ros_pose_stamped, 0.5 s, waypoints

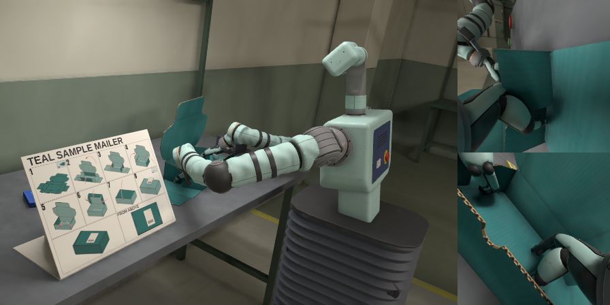R 601 7 796, 0 0 -100, 96 26 1, 50, tips 7 15 105, 18 77 108, 3 80 106. L 615 185 796, 63 -5 -78, 9 100 1, 0, tips 14 -22 104, 17 -33 102, 4 -31 101. Base. Camera -279 1414 1441, 47 -82 -32, -84 -53 14
right_pose: {position: {x: 0.6005, y: 0.0073, z: 0.7960}, orientation: {x: 0.607, y: 0.795, z: 0.003, w: 0.001}}
right_gripper: {position: 0.0503}
right_thumb: {thumb_x: 0.0074, thumb_y: 0.0154, thumb_z: 0.1055}
right_index: {index_x: 0.0176, index_y: 0.0767, index_z: 0.1076}
right_middle: {middle_x: 0.0034, middle_y: 0.0799, middle_z: 0.1056}
left_pose: {position: {x: 0.6155, y: 0.1848, z: 0.7958}, orientation: {x: 0.042, y: 0.942, z: -0.012, w: 0.332}}
left_gripper: {position: 0.0000}
left_thumb: {thumb_x: 0.0144, thumb_y: -0.0220, thumb_z: 0.1038}
left_index: {index_x: 0.0167, index_y: -0.0333, index_z: 0.1019}
left_middle: {middle_x: 0.0043, middle_y: -0.0310, middle_z: 0.1007}
base: {forward: 0.0000, left: 0.0000, turn_left: 0.000}

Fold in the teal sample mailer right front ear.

right_pose: {position: {x: 0.5696, y: 0.0021, z: 0.7867}, orientation: {x: 0.663, y: 0.749, z: 0.003, w: 0.004}}
right_gripper: {position: 0.0707}
right_thumb: {thumb_x: 0.0130, thumb_y: -0.0022, thumb_z: 0.1047}
right_index: {index_x: 0.0175, index_y: 0.0818, index_z: 0.1054}
right_middle: {middle_x: 0.0033, middle_y: 0.0827, middle_z: 0.1047}
left_pose: {position: {x: 0.6153, y: 0.1846, z: 0.7902}, orientation: {x: 0.045, y: 0.938, z: -0.017, w: 0.343}}
left_thumb: {thumb_x: 0.0119, thumb_y: -0.0420, thumb_z: 0.0978}
left_index: {index_x: 0.0155, index_y: -0.0247, index_z: 0.0972}
left_middle: {middle_x: 0.0055, middle_y: -0.0223, middle_z: 0.0933}
base: {forward: -0.0001, left: 0.0001, turn_left: 0.000}
